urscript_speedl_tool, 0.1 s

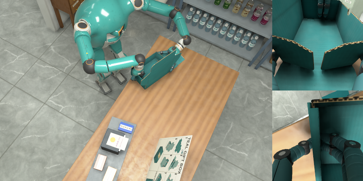R 69 1539 859, -2 100 -1, 77 2 64, 5, tips 0 -11 143, 12 11 144, -12 11 144. L 251 1539 992, -71 36 -61, -65 0 76, 126, tips 0 89 137, 12 -87 139, -12 -84 141. Base. Camera 1572, 4 89 45, 100 -4 0

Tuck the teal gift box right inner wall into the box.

speedl(in_tool([-0.001, -0.002, -0.009, -0.42, -0.03, 0.00]), a=5) # right
rq_move(255) # right
set_thumb([0.000, 0.013, -0.004]) # right
set_index([0.000, -0.016, -0.004]) # right
set_middle([0.000, -0.013, -0.001]) # right
speedl(in_tool([0.000, 0.000, 0.000, 0.00, 0.00, 0.00]), a=5) # left
rq_move(0) # left
set_thumb([0.000, 0.000, 0.000]) # left
set_index([0.000, 0.000, 0.000]) # left
set_middle([0.000, 0.000, 0.000]) # left
set_base([0.000, 0.000, 0.00])
